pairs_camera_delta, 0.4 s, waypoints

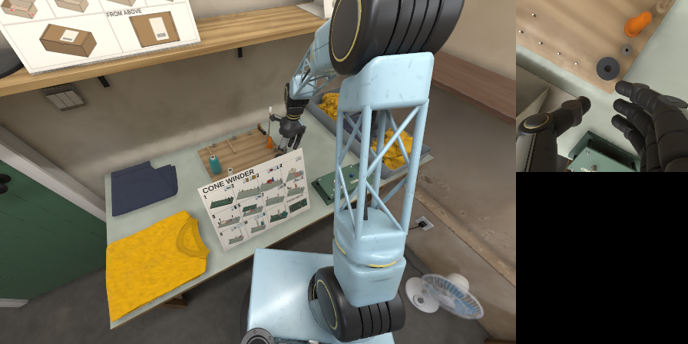R 142 -121 931, 0 60 80, 55 -67 50, 34, tips 0 -30 175, 30 28 178, 0 28 178, -30 28 178. Base. Camera 1595, 0 -59 -81

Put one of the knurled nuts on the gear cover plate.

position x=-54 y=-25 z=+19 rotation rx=-0.2 ry=-16.0 rz=-21.4 grip=+1 thumb thumb_x=+0 thumb_y=+0 thumb_z=+0 index index_x=+0 index_y=+0 index_z=+0 middle middle_x=+0 middle_y=+0 middle_z=+0 ring ring_x=+0 ring_y=+0 ring_z=+0 | base forward=+0 left=+0 turn_left=+0.0
